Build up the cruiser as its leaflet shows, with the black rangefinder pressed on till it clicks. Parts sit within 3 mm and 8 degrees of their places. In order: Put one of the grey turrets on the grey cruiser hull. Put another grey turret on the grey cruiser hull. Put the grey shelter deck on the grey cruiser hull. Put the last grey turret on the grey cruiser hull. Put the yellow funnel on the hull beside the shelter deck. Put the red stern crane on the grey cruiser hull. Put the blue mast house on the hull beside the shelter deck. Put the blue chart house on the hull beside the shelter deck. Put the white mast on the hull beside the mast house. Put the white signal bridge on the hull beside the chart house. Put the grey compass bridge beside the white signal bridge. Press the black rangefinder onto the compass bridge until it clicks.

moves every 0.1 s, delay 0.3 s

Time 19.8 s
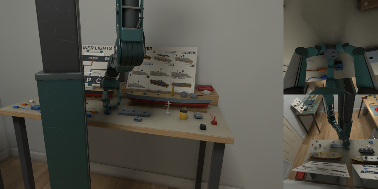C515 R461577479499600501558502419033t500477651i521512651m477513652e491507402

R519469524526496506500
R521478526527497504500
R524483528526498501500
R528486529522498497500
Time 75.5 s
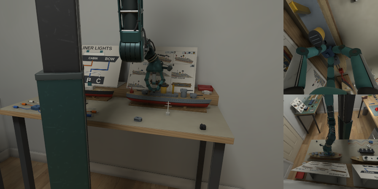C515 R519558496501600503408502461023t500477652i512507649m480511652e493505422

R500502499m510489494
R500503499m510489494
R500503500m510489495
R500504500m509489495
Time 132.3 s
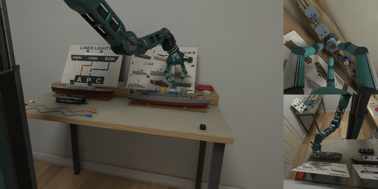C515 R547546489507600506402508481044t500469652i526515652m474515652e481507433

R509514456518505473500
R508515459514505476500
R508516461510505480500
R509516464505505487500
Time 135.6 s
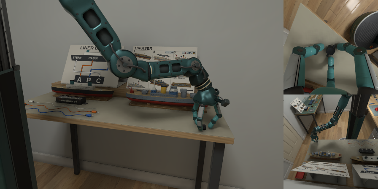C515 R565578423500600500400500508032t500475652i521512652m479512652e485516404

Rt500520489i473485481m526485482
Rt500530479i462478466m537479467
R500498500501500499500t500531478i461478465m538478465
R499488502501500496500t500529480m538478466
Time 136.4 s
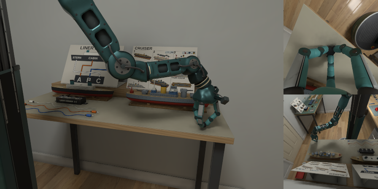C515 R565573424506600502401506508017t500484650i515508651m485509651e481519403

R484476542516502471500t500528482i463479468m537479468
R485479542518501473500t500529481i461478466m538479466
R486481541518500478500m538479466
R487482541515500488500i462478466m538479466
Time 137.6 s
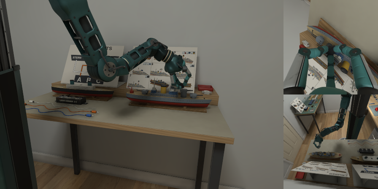C515 R549546478531592524406526523017t500484650i515508651m485509651e471517422

R495503521489502514500
R497507512492501509500
hold
R500502501499500501500t500527482i463480468m537480468
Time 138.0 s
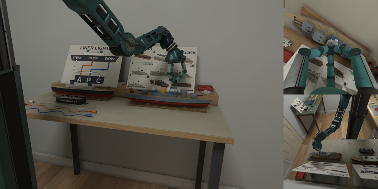C515 R545544491504600503403503522017t500484650i515508651m485509651e484496442

Rt500522487i468483476m532484476
Rt500519489i471485479m529485479
Ri471485479m529485479
R500501499i471485479m529485479
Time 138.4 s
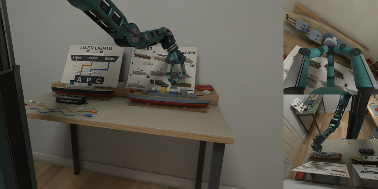C515 R545546492500600500403500523017t500484650i515508651m485509651e486491445

R500502499i471485479m530485479
R500503500i470485479m530485479
R500504500i470485479m530485479
R500503500i470485479m530485479
R500503500i470485479m530485479
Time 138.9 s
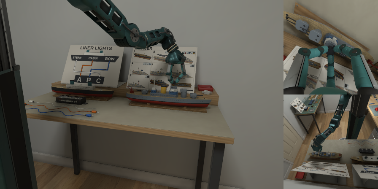C515 R545546492500600500403500523017t500484650i515508651m485509651e486492445

R500504500i470485479m530486479
R500504500i470485479m530486479
R500503500i470485479m530486479
Ri470485479m530486479
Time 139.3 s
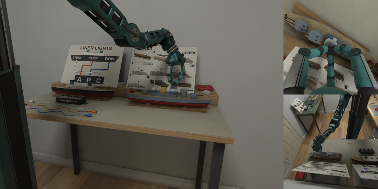C515 R545548492500600500403500523017t500484650i515508651m485509651e486492445

Rt500523487i467483475m533484475
Rt500526484i464481471m536482470
Rt500529481i461479466m539480465
R500502500i461479466m539480465
R500505500i461480466m539480466
R500507500i461480466m539480466
R500510500i461480467m539480466
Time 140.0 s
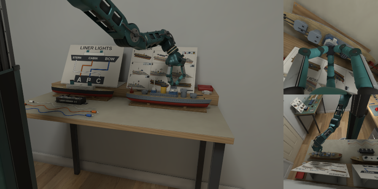C515 R545548492500600500403500523017t500484650i515508651m485509651e486492445

R500511500i461480467m539480466
Ri461480467m539481467
Rt500528482i461480467m539481467
Ri461480467m539481467
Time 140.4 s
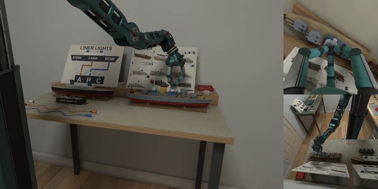C515 R545549492501600500403501523017t500484650i515508651m485509650e486491445

Rt500529481i462478466
R500512500
R500514500
R500516500
R500518500
R500520500
R500522500
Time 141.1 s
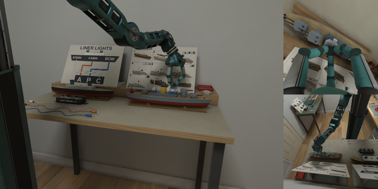C515 R545549492501600501403501523017t500484650i515508650m485509650e486491445

R500523500
hold
hold
R500517500
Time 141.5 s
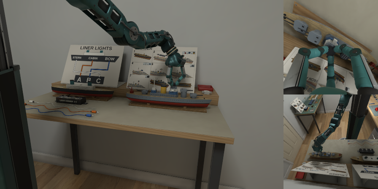C515 R545549492502600501403501523016t500485650i515508650m485508650e486491445

R499511500
R500506500
R500501500
R499499500
R500498500
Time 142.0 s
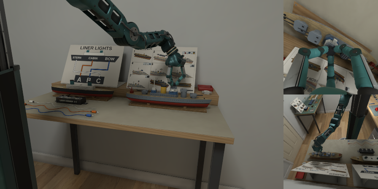C515 R545549492501600500403501523017t500484650i515508650m485509650e486492445

Rt500524485i466481473m533481474
Rt500520489i471483479m528484480
hold
Rt500523486i468481475m531482476
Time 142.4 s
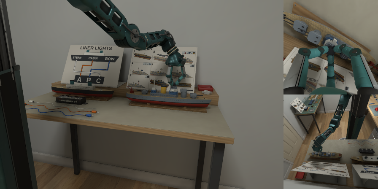C515 R545549492500600500403500523017t500484650i515508651m485509651e486492445

Rt500519489i473484481m526485482
Rt500507497i490494495m510494495
Rt500499500i501500500m499500500
Rt500499500
R500499500t500499500i501501500m499501500
Rt500498499i501501499m499501499
Rt500494500i505503500m495503500
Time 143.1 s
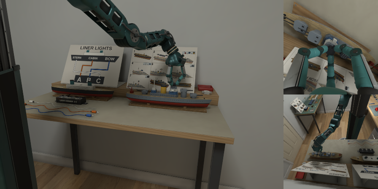C515 R545548492500600500403500523022t500481651i517510652m483510652e486492445

Rt500493501i507504500m493504501
Rm495503501
Rt500497501i503502501
R500499500t500498501
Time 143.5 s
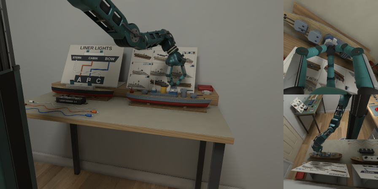C515 R545548492500600500403500523032t500476651i521512652m479512652e486492445

R499488500501500499500
R499477498503500497500
R495478489506500494500
R491483480508500492500
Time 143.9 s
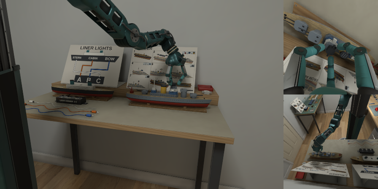C515 R545546492501600500403501523039t500473652i524514653m477513652e485493444

R488487475508500491500
R488489473509501490500
R486492468512501486500
R483494464515500482500
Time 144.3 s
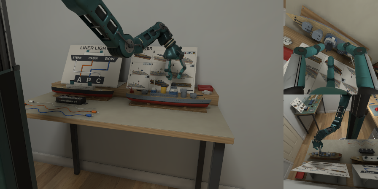C515 R542538485512599511403509523039t500473652i524514653m477513652e478506435

R481495460516500479500
R480497457515501478500
R483498461513501480500
R487499470510501484500
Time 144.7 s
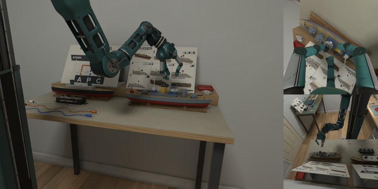C515 R535534471536588531408528527039t500473652i524514653m477514652e462523415

R492500482506501490500
R497501494502500496500
hold
hold
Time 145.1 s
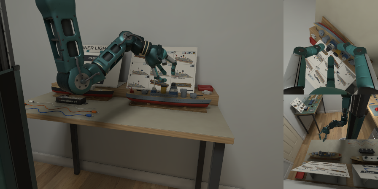C515 R530533458555572543417544534039t500473652i524514653m477514652e445530395

hold
hold
hold
hold
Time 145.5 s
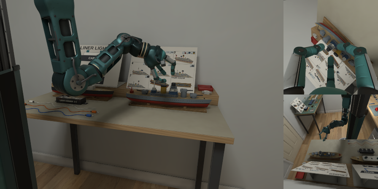C515 R530533458556571543417544534039t500473652i524514653m477514652e445530395

hold
hold
hold
hold
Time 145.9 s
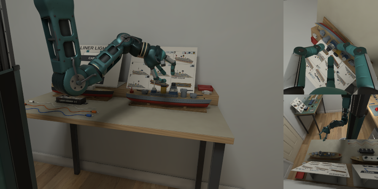C515 R530533458556571543417544534039t500473652i524514653m477514652e445530395

hold
hold
hold
hold
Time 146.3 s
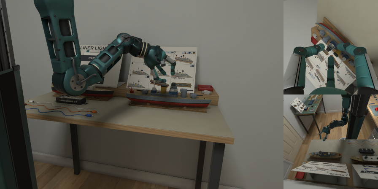C515 R530533458556571543417544534039t500473652i524514653m477514652e445530395

done
